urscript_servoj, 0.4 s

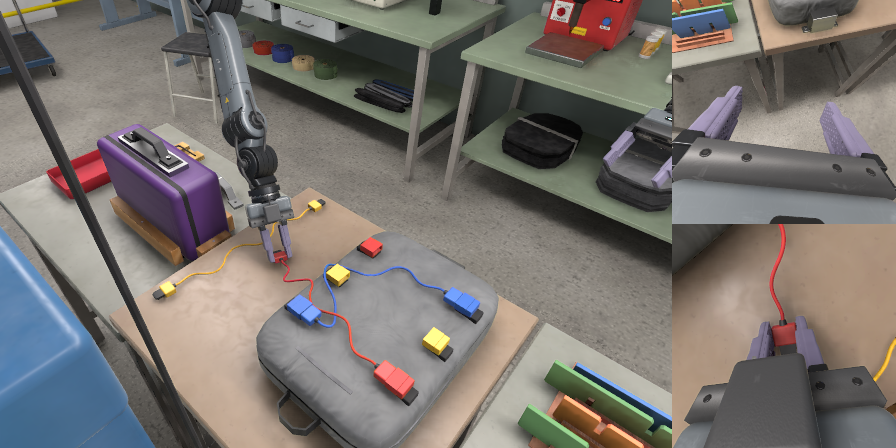R joints -27 49 -28 92 -4 -10 34, 280 -338 22, 52 25 -82, 43 -90 0, 29. L joints -46 100 -49 115 38 19 -147, 186 382 220, 46 -60 -66, -85 -50 -13, 94. Torso joints 643. Base. Camera 982 -167 747, -74 -5 -67, -7 100 0
servoj([-0.4740, 0.8567, -0.4953, 1.6079, -0.0738, -0.1721, 0.5999]) # right
rq_move(177) # right
servoj([-0.7951, 1.7514, -0.8537, 2.0070, 0.6600, 0.3376, -2.5685]) # left
rq_move(0) # left
set_torso([0.643])
set_base([0.000, 0.000, 0.0000])

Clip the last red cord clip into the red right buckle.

servoj([-0.5687, 0.9514, -0.4712, 1.8158, -0.0762, -0.2936, 0.6234]) # right
rq_move(255) # right
set_base([0.000, 0.000, 0.0006])
